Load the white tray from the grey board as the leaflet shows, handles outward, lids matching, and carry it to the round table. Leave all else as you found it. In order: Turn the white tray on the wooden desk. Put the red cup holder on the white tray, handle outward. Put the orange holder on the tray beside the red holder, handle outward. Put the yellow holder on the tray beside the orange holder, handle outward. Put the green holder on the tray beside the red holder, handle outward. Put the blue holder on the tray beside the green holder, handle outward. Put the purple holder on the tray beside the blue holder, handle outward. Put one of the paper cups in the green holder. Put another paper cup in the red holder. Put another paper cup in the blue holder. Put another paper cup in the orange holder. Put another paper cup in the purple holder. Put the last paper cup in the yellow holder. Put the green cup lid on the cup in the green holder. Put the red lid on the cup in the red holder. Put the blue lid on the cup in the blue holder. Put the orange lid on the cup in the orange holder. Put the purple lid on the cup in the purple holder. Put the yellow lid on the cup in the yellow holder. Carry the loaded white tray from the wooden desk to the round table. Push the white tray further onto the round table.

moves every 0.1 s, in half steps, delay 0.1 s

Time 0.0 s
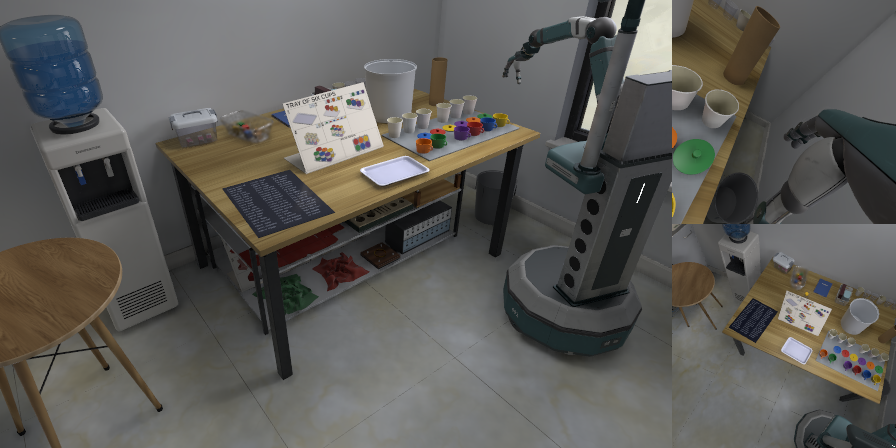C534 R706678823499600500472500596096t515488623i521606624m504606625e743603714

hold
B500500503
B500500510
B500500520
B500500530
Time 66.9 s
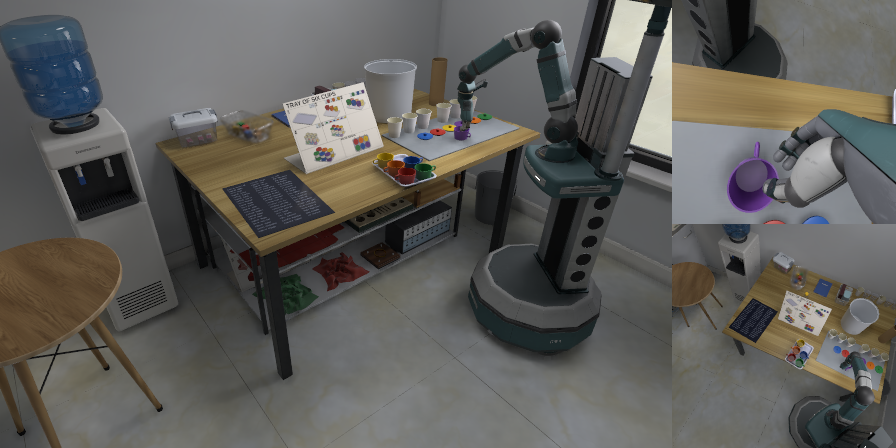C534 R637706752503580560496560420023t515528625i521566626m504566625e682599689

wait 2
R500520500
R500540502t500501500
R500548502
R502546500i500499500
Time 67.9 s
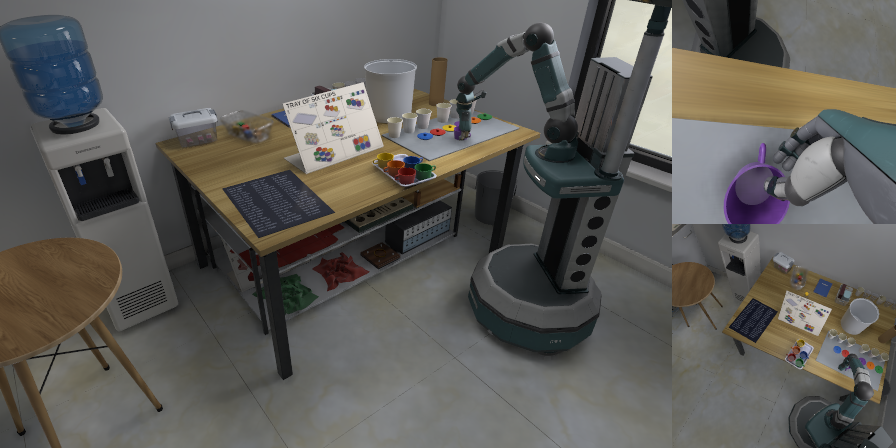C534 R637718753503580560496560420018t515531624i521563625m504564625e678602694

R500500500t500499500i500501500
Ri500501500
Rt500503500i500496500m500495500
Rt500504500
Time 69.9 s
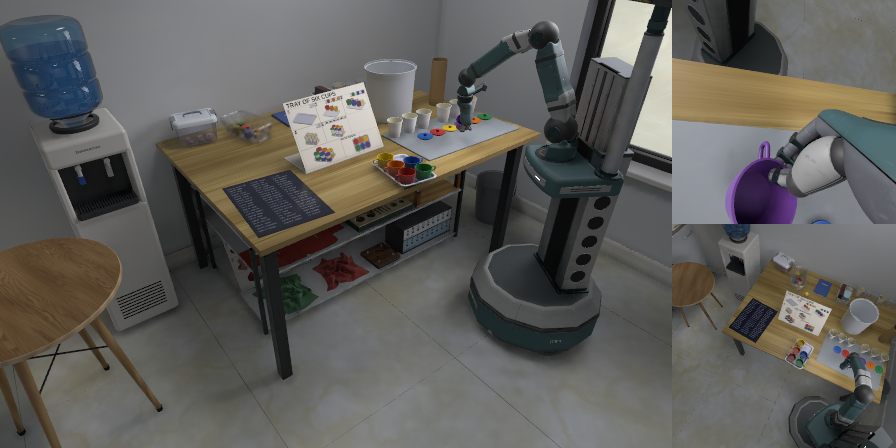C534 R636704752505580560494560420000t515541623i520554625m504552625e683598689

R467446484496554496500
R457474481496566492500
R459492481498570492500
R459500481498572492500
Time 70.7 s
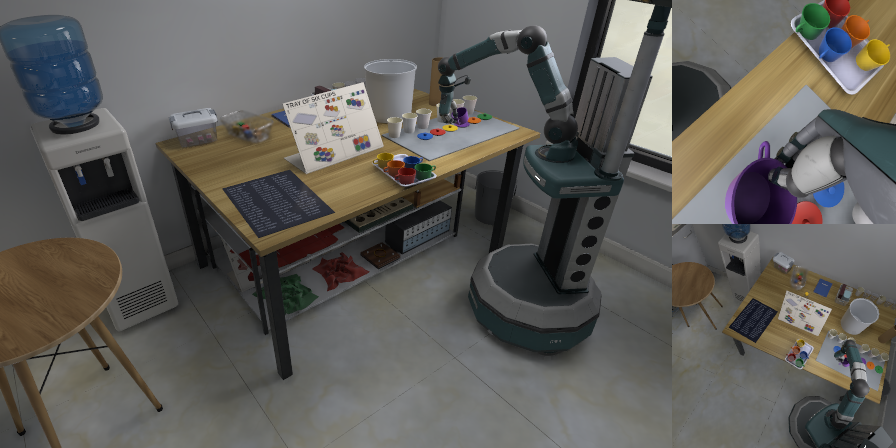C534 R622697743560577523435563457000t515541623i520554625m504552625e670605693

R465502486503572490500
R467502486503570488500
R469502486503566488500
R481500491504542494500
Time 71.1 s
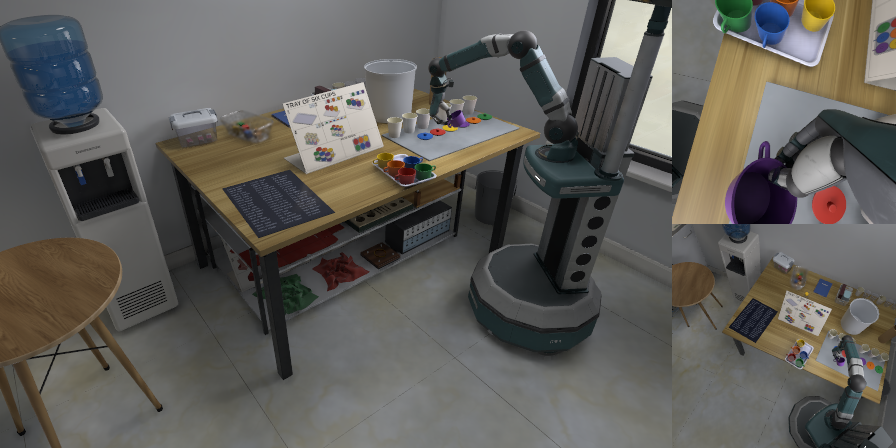C534 R615697738570571490429570496000t515541623i520554625m504552625e664609697

hold
hold
hold
R486502495502530494500
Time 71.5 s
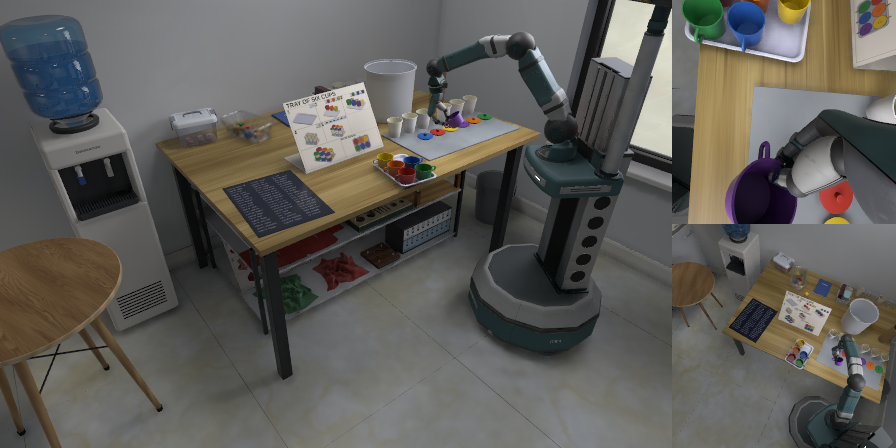C534 R614697738570570486429570501000t515541623i520554625m504552625e664609697

R473502488505560488500
R469502484507570486500
R471500484507570486500
R471500484509570485500
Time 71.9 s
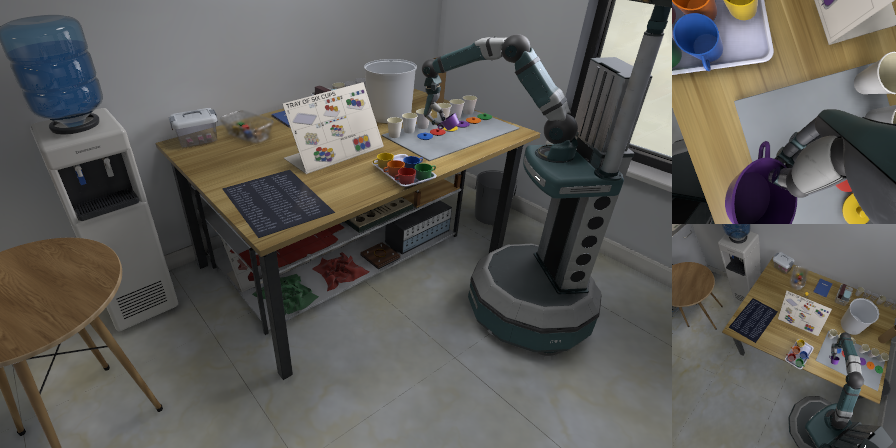C534 R609697734565566461442575531000t515541623i520554625m504552625e661612698

R471502484509570483500
R473500482511570483500
R473500480513570483500
R471498480513568483500
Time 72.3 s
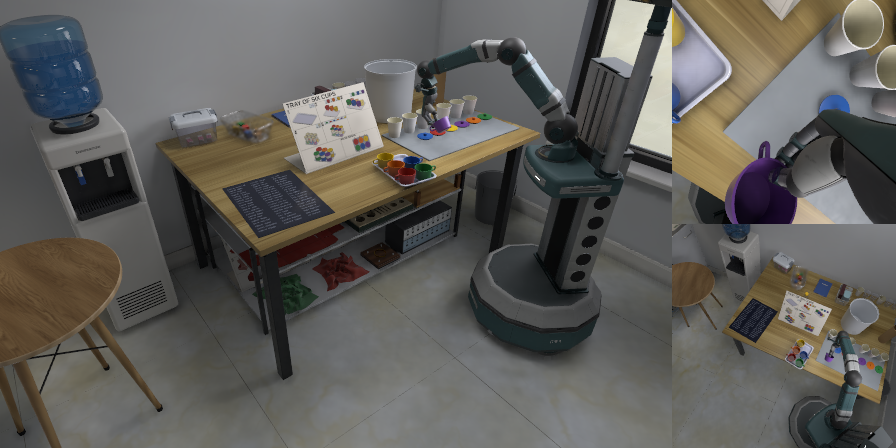C534 R602697729545563436476577559000t515541623i520554625m504552625e658614698

R471500480513568481500
R473500478515568481500
R473498478517568481500
R472498476519568481500
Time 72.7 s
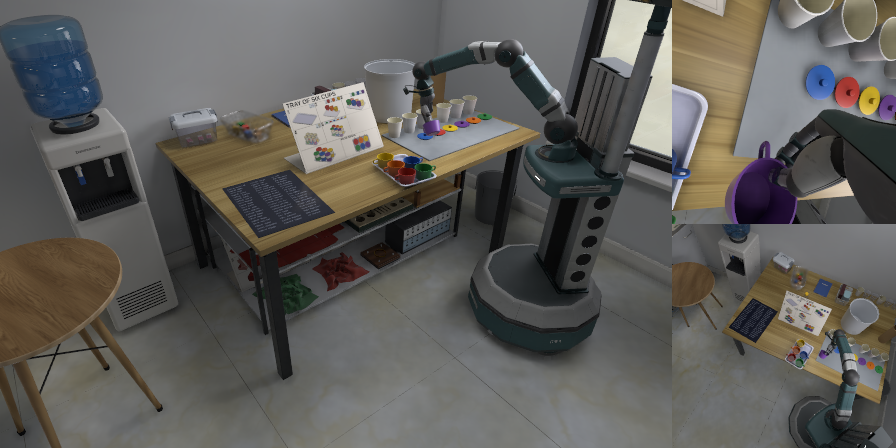C534 R594697724515567427526568568000t515541623i520554625m504552625e655616696

R470498474519566479500
R470498474521566479500
R468498474523566479500
R468498472525564478500
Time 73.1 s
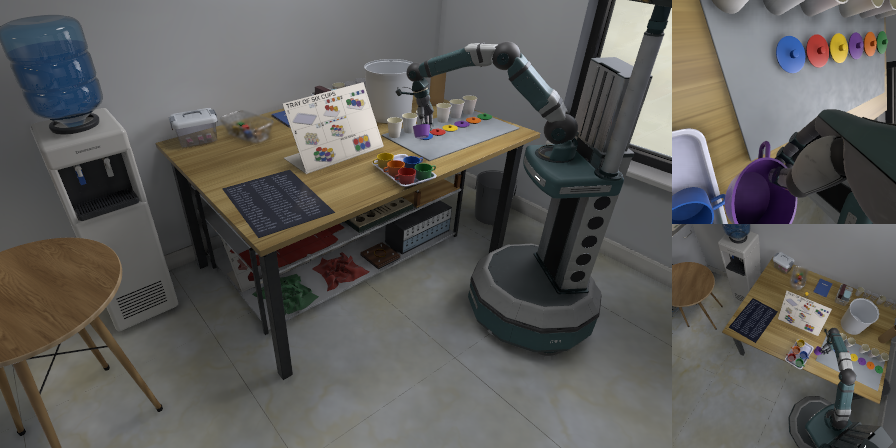C534 R586697718491577437567551554000t515541623i520554625m504552625e651618693

R468496472525564478500
R466496472527564478500
R466498472529562480500
R466498470531562480500
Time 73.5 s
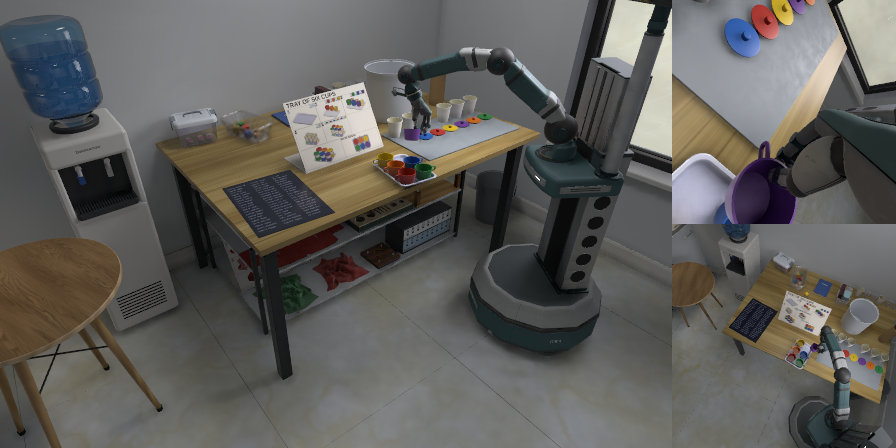C534 R578697712480590462592530524000t515541623i520554625m504552625e644622689

R466500470531560480500
R468510474529554482500
R473522480525546486500
R483534489515530491500
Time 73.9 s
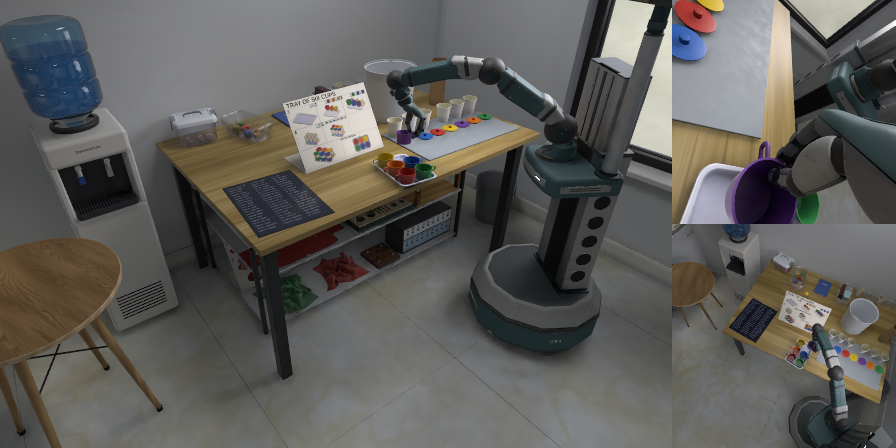C534 R571699707483598490598516490000t515541623i520554625m504552625e636630686

R494540496508514496500
R498528500
hold
hold
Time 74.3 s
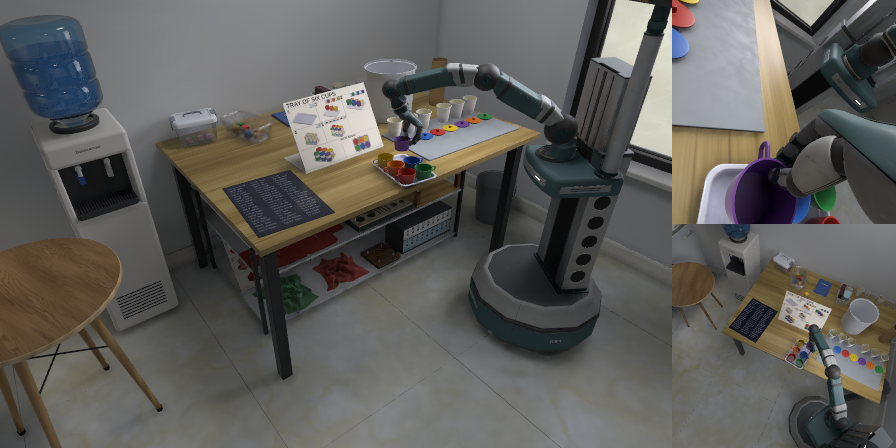C534 R570705707485599495598515484000t515541623i520554625m504552625e634633685

R502500502
hold
R500500500
R498508494502500506500
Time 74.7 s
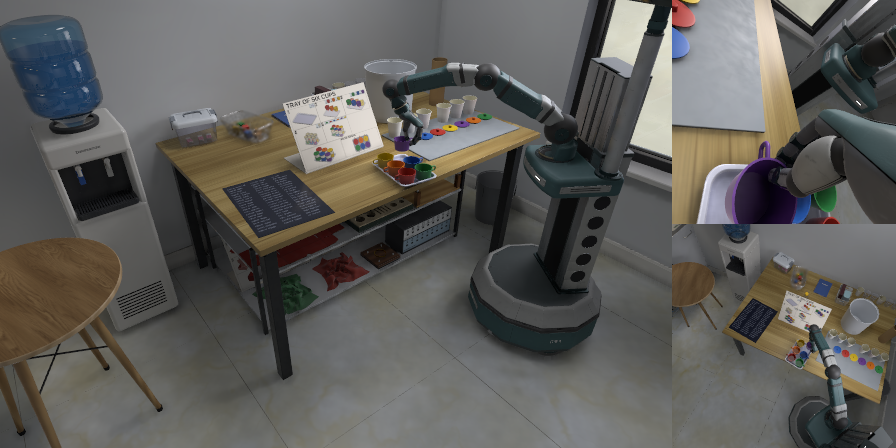C534 R570705707484599495598515485000t515541623i520554625m504552625e634633686

R499520490503498512500
R499534492503498510500
R500546496
R500548500
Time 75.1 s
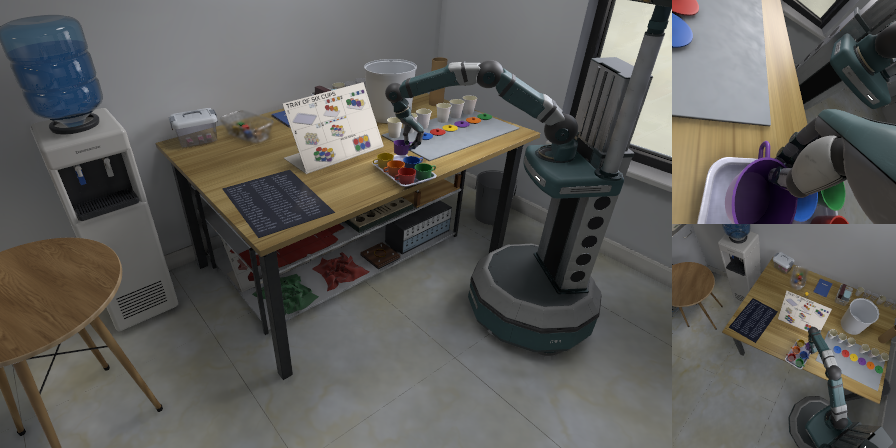C534 R570711705479598496597521486000t515541623i520554625m504552625e636630684

R500538500
R500530500
R500524500t501508497i500493497m500497498
R500512500t500503499i500498499m500499499
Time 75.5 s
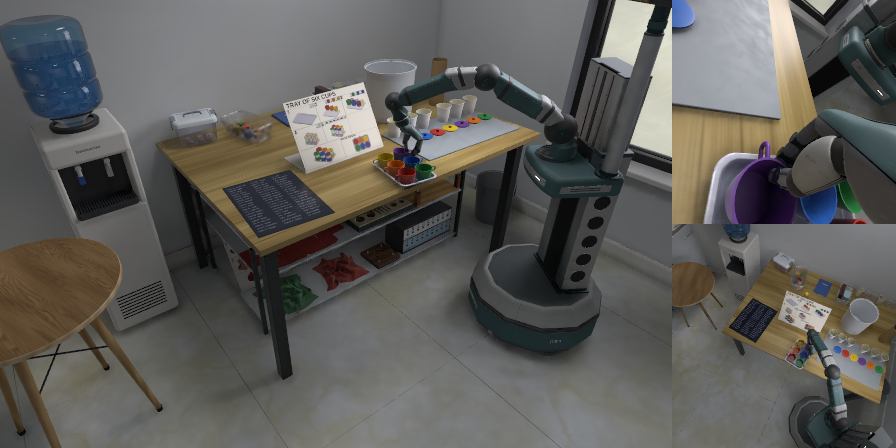C534 R570719705479598496597520486000t515541623i520554625m504552625e634633685

Rt500499500i500501500m500501500
Rt500497500i500503500m500503500
Rt500495500i500505500m500505500
Rt500490500i500509500m500511500
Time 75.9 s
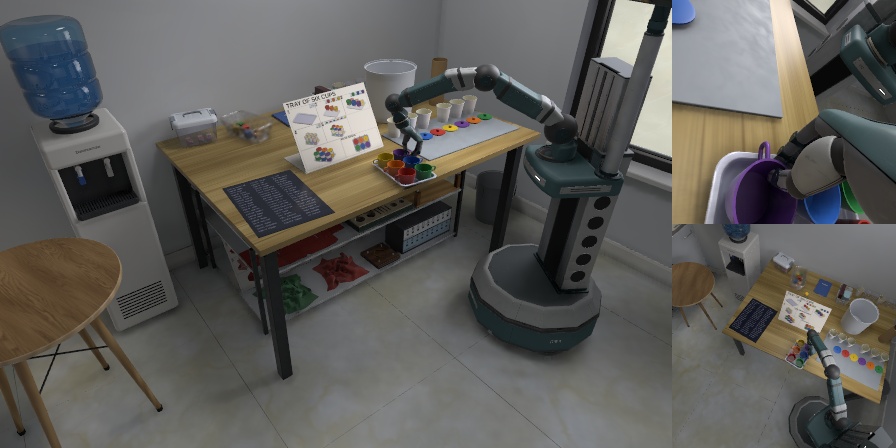C534 R570720705479598496597521486002t515538624i520556625m504554625e634633685

Rt500492500i501507500m500509500
Rt500495501i501504501
hold
hold
R500478500
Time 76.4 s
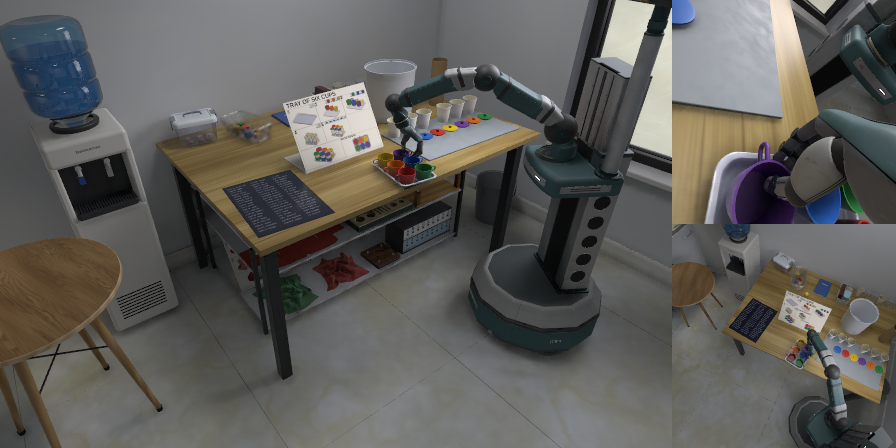C534 R570720705479598496597521486018t515530624i521563626m504563625e634633685

R500452500
R500426500
R500412502500498502500t500498500i500502500m500502501
R499418516495488510500
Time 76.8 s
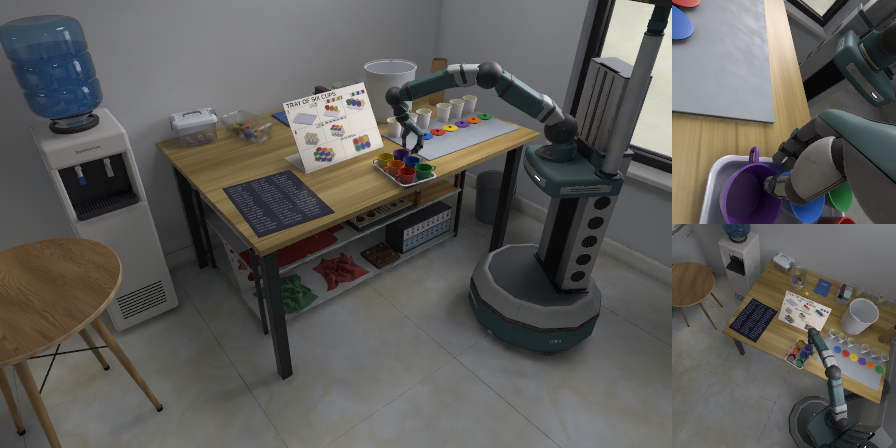C534 R570711705478598496597521486018t515530625i521563626m504563625e636630684

R500436534491476517500t500495500i500505500m500504500
R499466548489466523500
R497490554490458527500t500496500i500505500m500504500
R495500554492454529500t500496500i500504500m500504500
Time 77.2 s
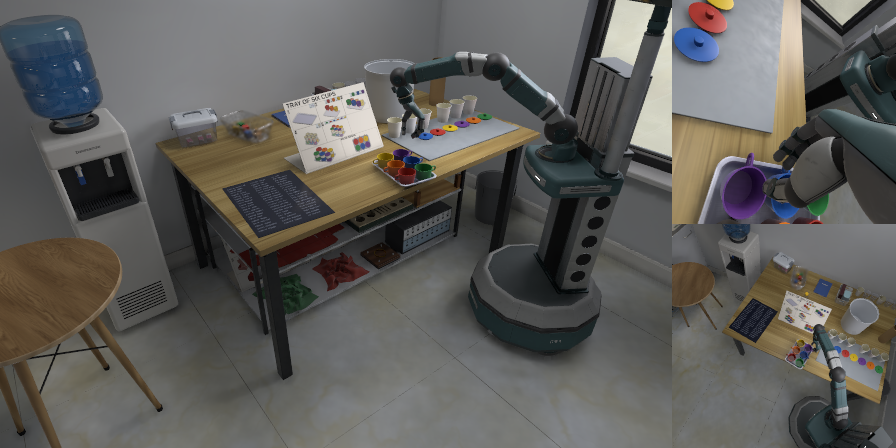C534 R569697711469594486595532500025t515527625i521567626m504567625e642623686

R495502554496454528500t500496500i500504500m500505500
R495502554500454528500t500495500i500504500m500505500
R495500554502452526500t500495500i500504500m500504500
R493500555503452524500t500495500i500504500m500504500
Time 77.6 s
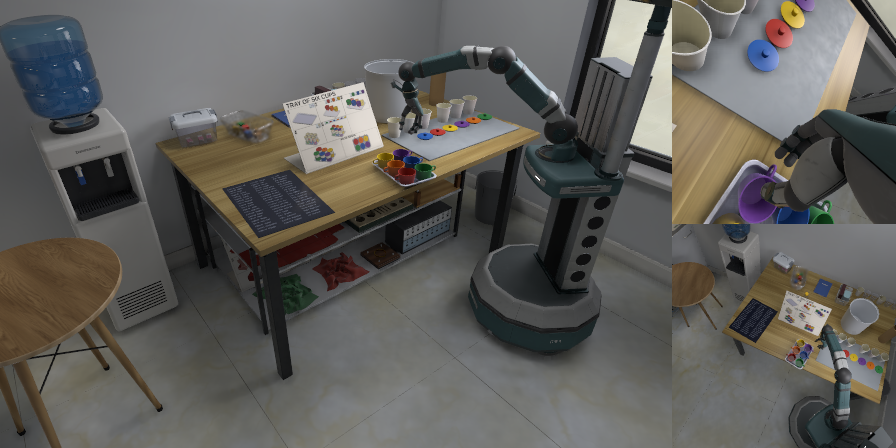C534 R568697723458585470581551529035t515522625i521572626m504572625e648619691

R493502553507452524500t500496500i500504500m500504500
R493502553511450523500t500495500i500505500m500505500
R493498553513450521500m500504500
R493500553515450519500t500495500i500505500m500505500
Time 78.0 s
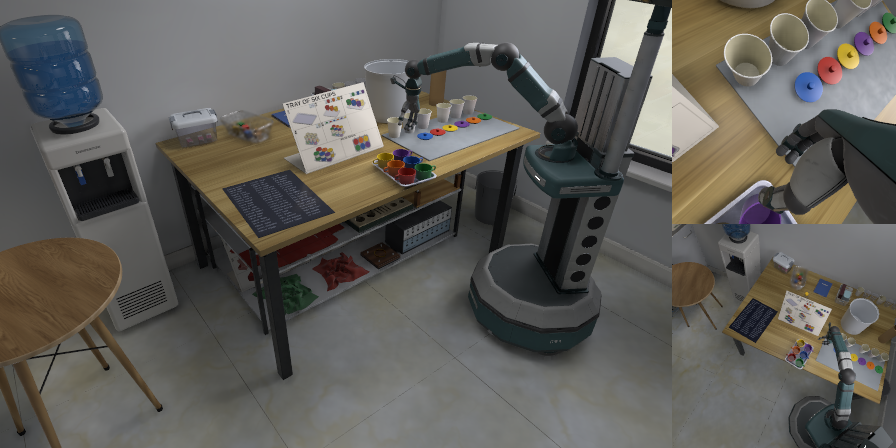C534 R567697734457580457555560558045t515517625i521577626m504577625e651618695

R491500553519450517500t500495500i500504500m500504500
R493500553521450517500t500495500i500505500m500505500
R491498553523450515500t501495500i500504500m500504500
R491498553527448512500t501495500i500505500m500505500
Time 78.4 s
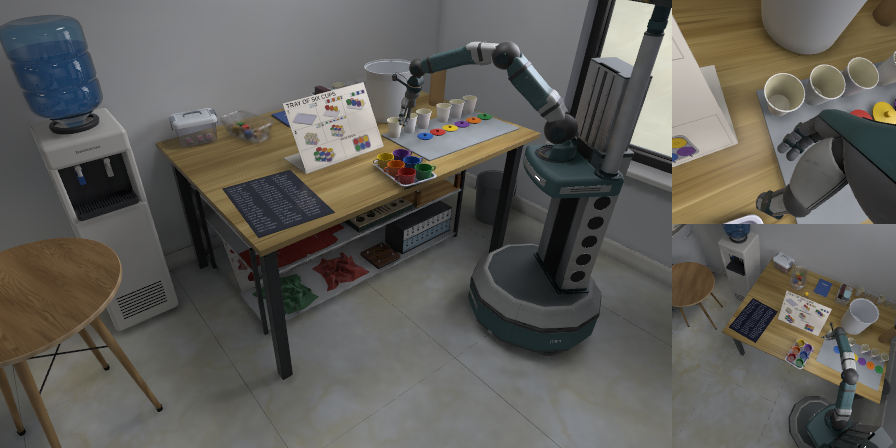C534 R565697745464581453521556580056t515512625i521582626m504582625e653618698

R491498553529448510500t500495500i500505500m500505500
R493498551531450508500t500495500i500505500m500505500
R493498551532450506500t500494500i500506500m500505500
R493500549534450504500m500504500
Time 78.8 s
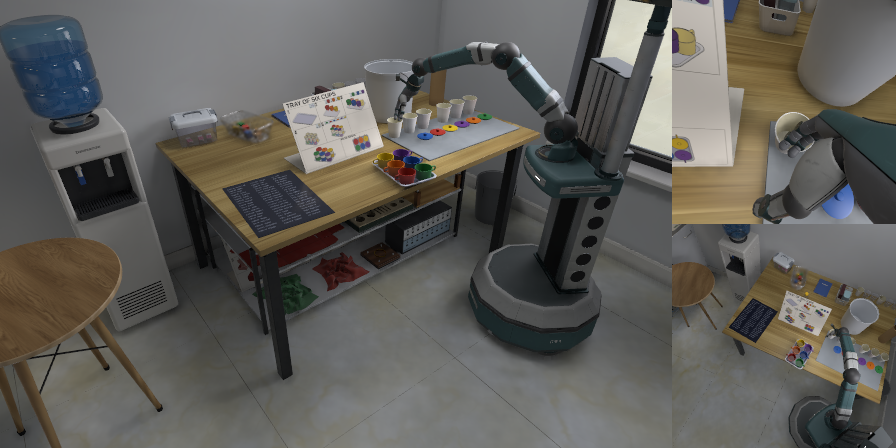C534 R564696758477589460479536591068t515505625i521589626m504589625e654620702

R493500549536452504500t500494500i500505500m500506500
R491498549538454502500
R493500545538456500500t500496500i500504500m500504500
R494510534532466498500
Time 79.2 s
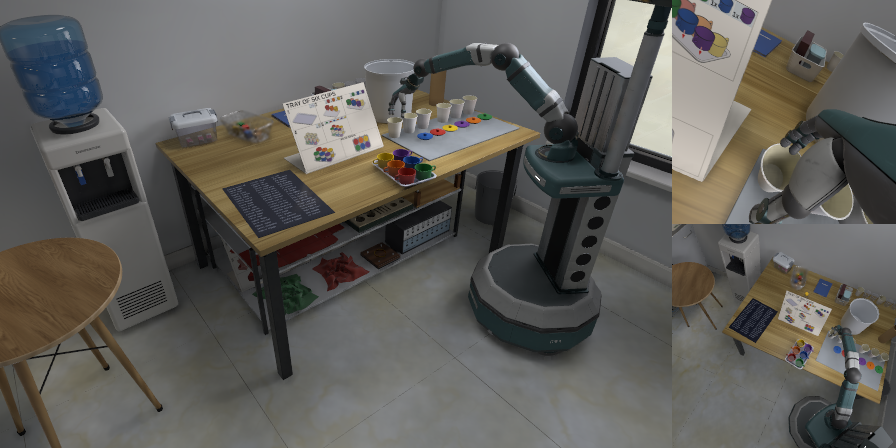C534 R562697768486596476450514585080t515499625i521594626m504594625e654621704

R498518524522476499500
R499512514512488499500
R500504504
hold
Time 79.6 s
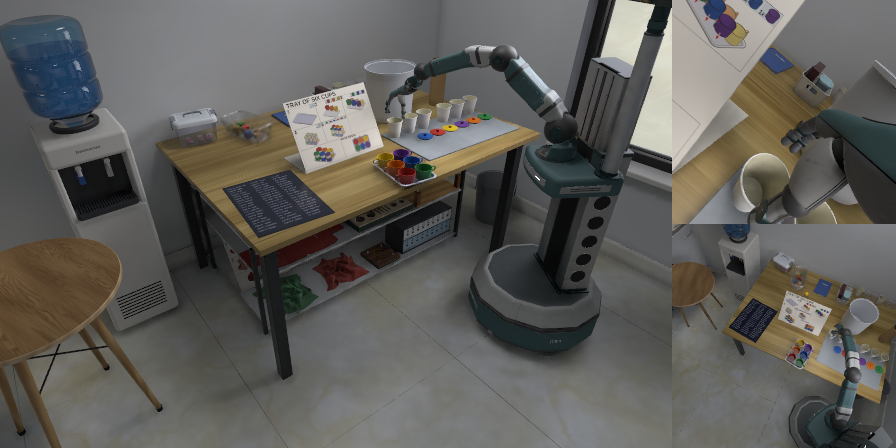C534 R562699774491599491434500575084t515497625i521597626m504596625e654622706

hold
R498516500
R498532500i500501500
R500540500t500504501i500499500m500498500
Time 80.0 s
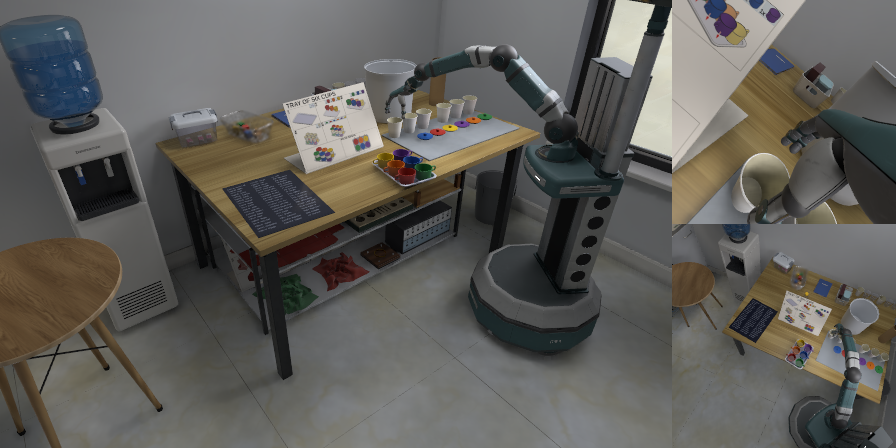C534 R562700774491599491434500575084t515497625i521597626m504596625e654623706

R500538498t500503500i500497500m500497500
R500530498
R500520500t500499500i500501500m500499500
Rt500505500i500497500m500497500
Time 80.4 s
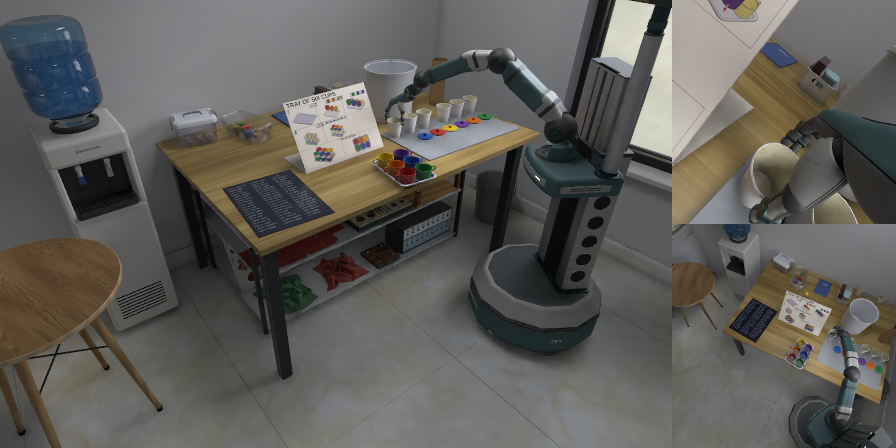C534 R561709774491599491434500575078t515500625i521594626m504593625e652625707

Rt500501500i499500500m500499500
R500500500t500508500i500495500m500497500
Rt500497500i500502500m500501500
Rt500502500i500497500m500495500
Rt500501499m500495500
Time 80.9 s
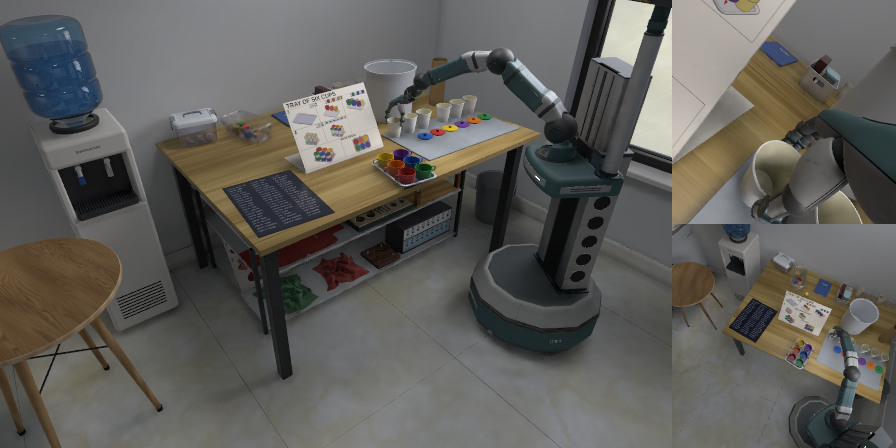C534 R561709774491599491434500575075t515503625i521593626m504591625e652625708

R500502500t500501499i500498499
Rt500502500i500498500m500495500
Rt500505500i500497500m500495500
Ri500495500m500495500
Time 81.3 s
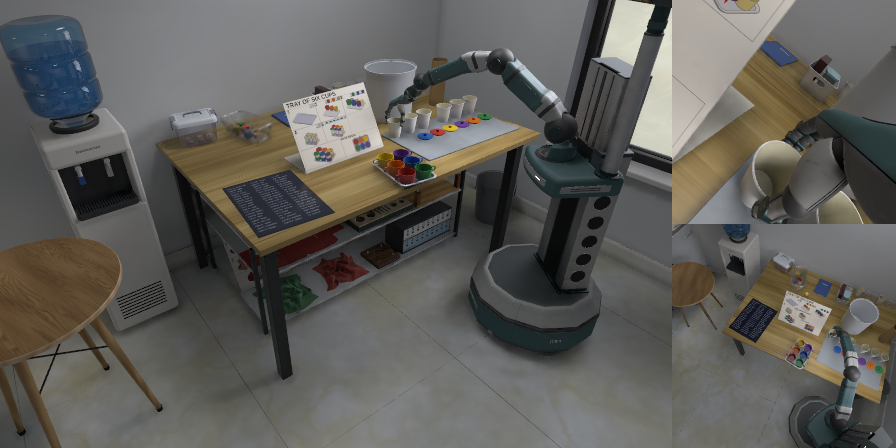C534 R561710774491599491434500575068t515505624i521590626m504586625e652625708

Rt500499500m500501500
Ri500496500
Rt500502500i500501500m500499500
Rt500508500i500499500m500497499
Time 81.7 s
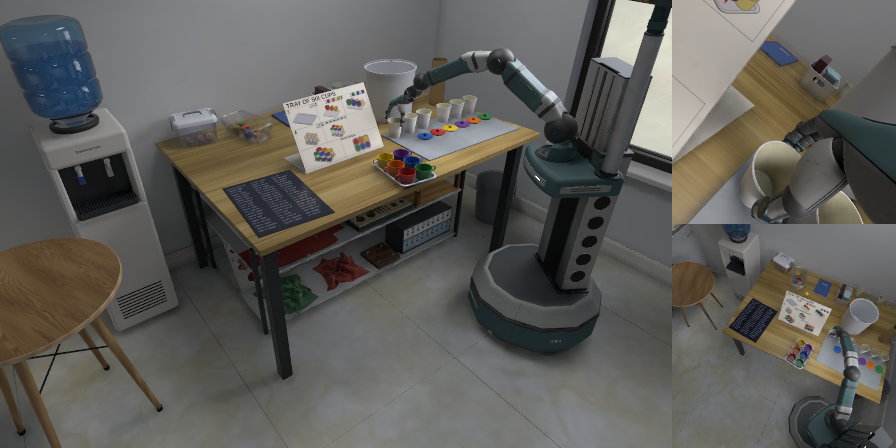C534 R561710774491599491434500575066t515504625i521586626m504586626e652625708

R500496500
R500478500t500506500i500498500
R500456500i500497500m500497500
R500432500
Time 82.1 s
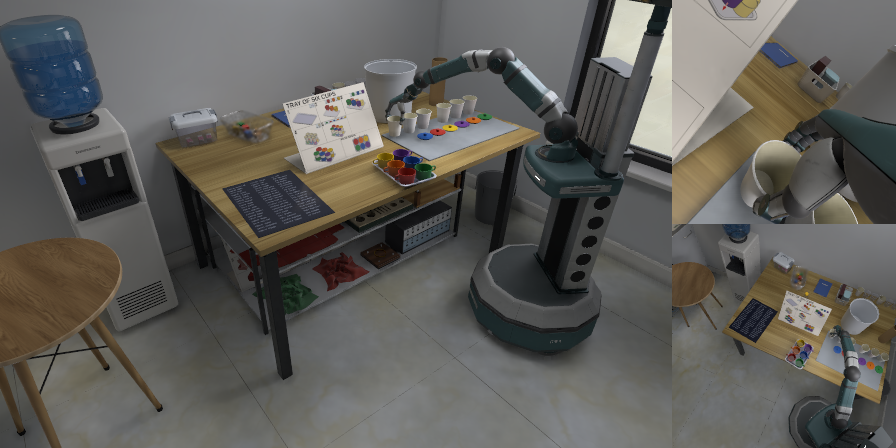C534 R561707774491599491434501575063t516507624i521586625m504585625e652625707

R502414496t500505500
R504410474500496500500
R509414447500494500500
R517446413500490500500
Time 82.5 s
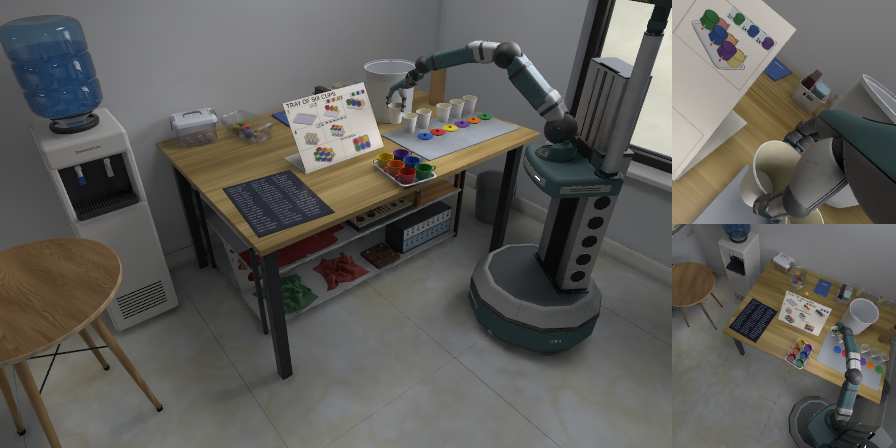C534 R562689770490599491433500574062t516508624i521586625m504584625e656619704

R521480384500486500500t500505500i500497500m500496500
R522496372500484498500
R522500370500482498500
R520502369498482498500
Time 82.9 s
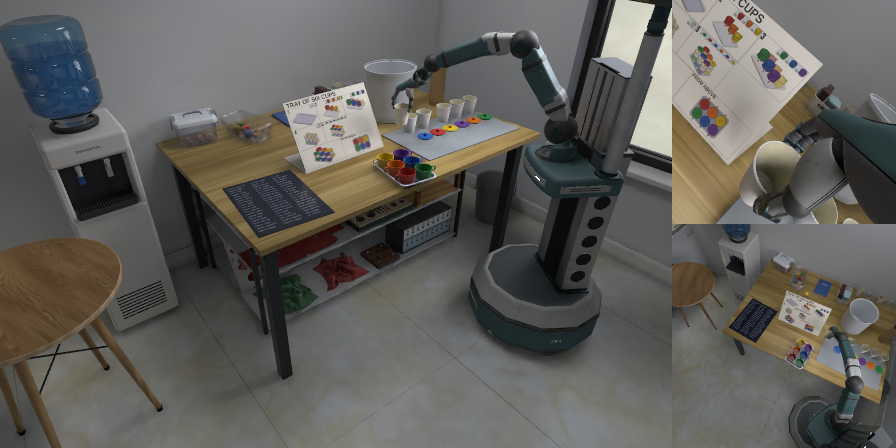C534 R567684743491599491425499566061t516508624i521585625m504583626e667604688

R520500367498482498500
R520500367498480500500
R522502366500478500500t500506500
R522502366500476498500
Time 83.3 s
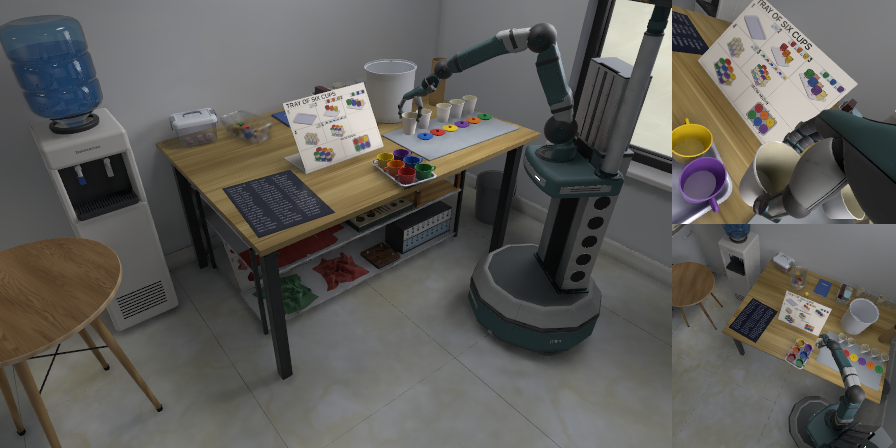C534 R573684716492599490416499554060t516509624i521584625m504583626e677597677

R520500365498476498500
R520500365498476498500
R520502369498474498500
R517502381498476500500
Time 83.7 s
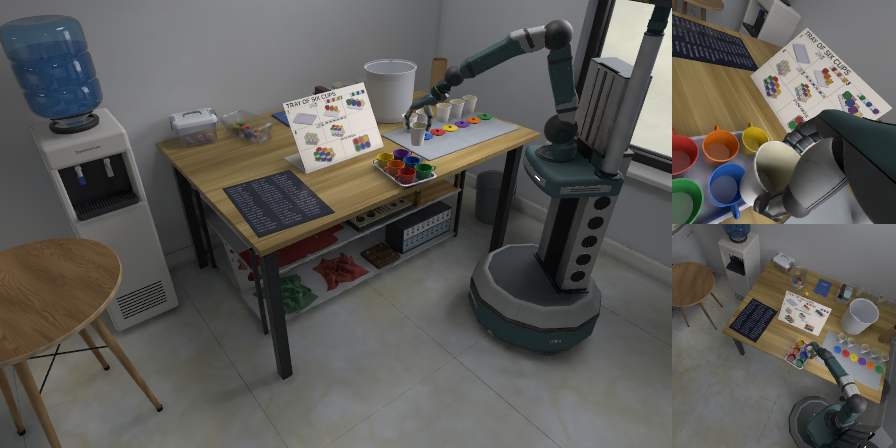C534 R577684692495599489408500540059t516510625i521584625m504583626e684595671

R514506397498480500500i500497500m501496500
R509514423498484500500
R505522450498490498500
R500518472
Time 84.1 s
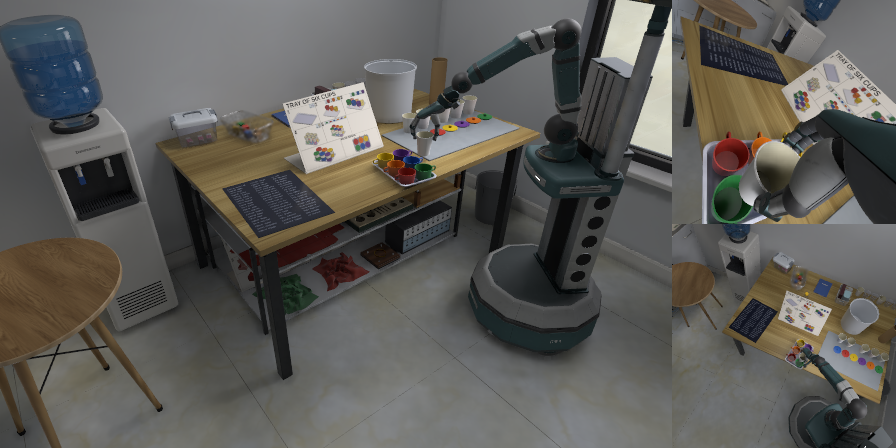C534 R580687673497599488404500527058t516510625i521583626m504582626e689594667

R499508488500498500500
hold
hold
hold
hold
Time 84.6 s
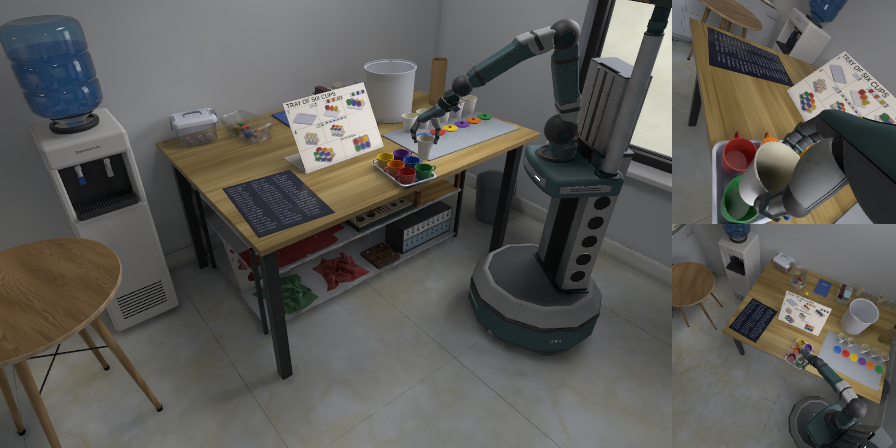C534 R580688672497599488403500526058t516510625i521583626m505582626e688594667

R500518500
R500540500t500506500i500498500
R500560500
R500570500
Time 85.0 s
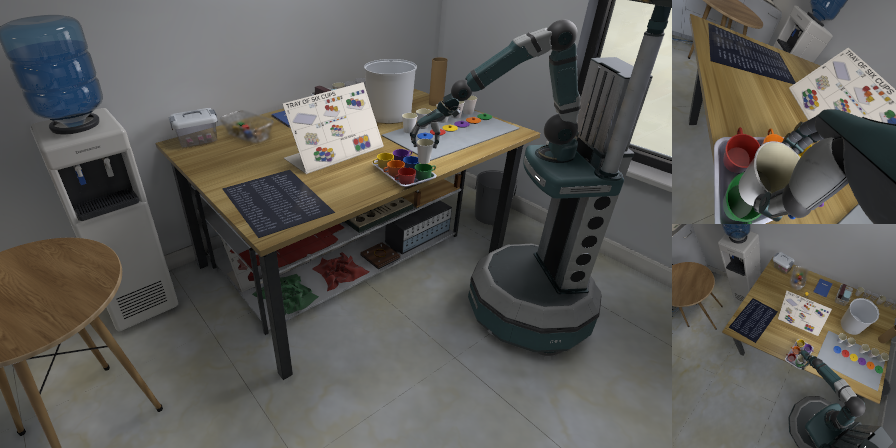C534 R580696671497599488403500526057t516510625i521583626m505582626e684595667

R500566500
R500556500
R500542500
R500532500t500504500
